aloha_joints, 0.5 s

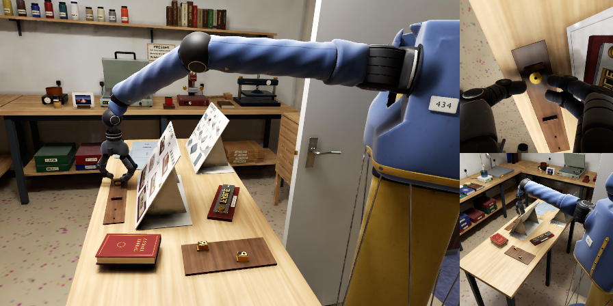R joints 100 63 123 53 57 28 39, 263 -1155 38, -1 0 -100, -31 95 0, 33, tips 0 -28 158, 15 27 160, -15 27 160. Torso joints 816. Base. Camera 1184 -284 624, -87 -35 -35, -39 92 6
[1.751, 1.093, 2.139, 0.928, 0.988, 0.481, 0.679, 0.21, 0.000, -0.028, 0.158, 0.015, 0.027, 0.160, -0.015, 0.027, 0.160, 0.816, 0.000, 0.000, 0.000]

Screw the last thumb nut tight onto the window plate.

[1.693, 1.113, 2.219, 0.900, 0.956, 0.488, 0.682, 0.22, 0.000, -0.029, 0.159, 0.015, 0.027, 0.160, -0.015, 0.027, 0.160, 0.816, 0.000, 0.000, 0.000]
